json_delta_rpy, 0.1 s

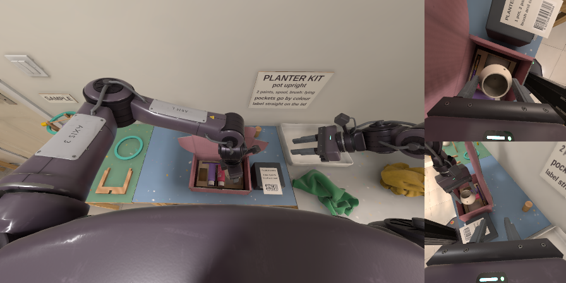R 384 -313 227, 28 65 -71, 92 -40 0, 40. L 335 -91 103, 2 -14 -99, -98 -19 0, 74. Base. Head 0 58. Camera 124 -4 684, 53 0 -85, 0 -100 0

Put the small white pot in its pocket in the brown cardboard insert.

{"left": {"position": {"x": 0.3, "y": -3.2, "z": -2.5}, "grip": 0.63}}
